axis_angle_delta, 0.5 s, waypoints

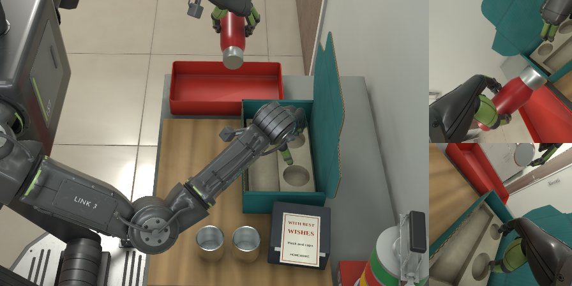R 591 16 102, 33 -1 -94, 2 100 0, 69, tips 15 5 125, 24 89 126, 6 88 125, -10 41 61, -22 40 55. L 464 276 217, -3 24 -97, -100 0 3, 51, tips 15 -15 125, 24 -80 125, 6 -80 126, -10 -43 56, -22 -42 51. Camera 441 -790 1086, -1 63 -77, 100 2 0

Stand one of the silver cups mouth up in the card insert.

right position: -7.8 -10.1 4.0; rotation: -0.06 -0.42 -0.90 6.4; gripper: 6.9; thumb: 0.0 0.0 0.0; index: 0.0 -0.1 -0.1; middle: 0.0 0.0 0.0; ring: 0.0 0.0 0.5; little: 0.0 0.0 0.4
left position: 4.2 -10.9 -3.0; rotation: -0.55 0.83 0.09 0.3; gripper: 3.7; thumb: 0.1 -2.7 -0.6; index: -0.1 1.3 -0.2; middle: 0.0 1.4 -0.3; ring: 0.0 0.1 0.1; little: 0.1 0.1 0.1
